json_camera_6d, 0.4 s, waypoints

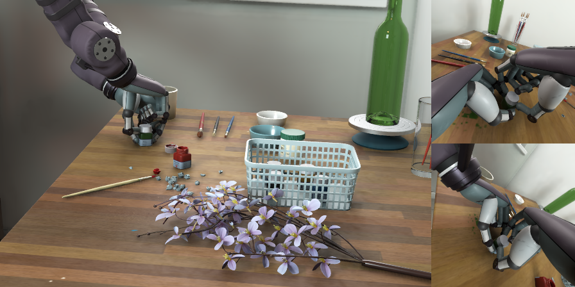R -151 -22 1547, 5 92 38, 73 -29 62, 14, tips 15 21 122, 16 64 122, 7 35 79, -9 32 70, -22 32 62. L -142 -14 1557, 18 83 -53, -97 4 -25, 15, tips 16 -13 139, 15 -47 141, 7 -37 66, -9 -36 58, -23 -36 52. Camera 473, 4 -95 -30
{"right": {"position": [-0.151, -0.022, 1.547], "rotation": [-0.679, -0.245, 0.692, 0.732, -0.291, 0.616], "gripper": 0.014, "thumb": [0.015, 0.021, 0.122], "index": [0.016, 0.064, 0.122], "middle": [0.007, 0.035, 0.079], "ring": [-0.009, 0.032, 0.070], "little": [-0.022, 0.032, 0.062]}, "left": {"position": [-0.142, -0.014, 1.557], "rotation": [0.187, -0.552, -0.813, -0.967, 0.045, -0.253], "gripper": 0.015, "thumb": [0.016, -0.013, 0.139], "index": [0.015, -0.047, 0.141], "middle": [0.007, -0.037, 0.066], "ring": [-0.009, -0.036, 0.058], "little": [-0.023, -0.036, 0.052]}}

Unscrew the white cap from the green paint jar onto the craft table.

{"right": {"position": [-0.150, -0.022, 1.545], "rotation": [-0.679, -0.245, 0.692, 0.732, -0.291, 0.616], "gripper": 0.015, "thumb": [0.015, 0.020, 0.122], "index": [0.016, 0.065, 0.122], "middle": [0.007, 0.035, 0.080], "ring": [-0.009, 0.032, 0.070], "little": [-0.022, 0.032, 0.063]}, "left": {"position": [-0.142, -0.013, 1.556], "rotation": [0.187, -0.551, -0.813, -0.966, 0.045, -0.253], "gripper": 0.000, "thumb": [0.018, -0.045, 0.132], "index": [0.021, -0.017, 0.124], "middle": [0.007, -0.037, 0.067], "ring": [-0.009, -0.036, 0.058], "little": [-0.023, -0.036, 0.052]}}
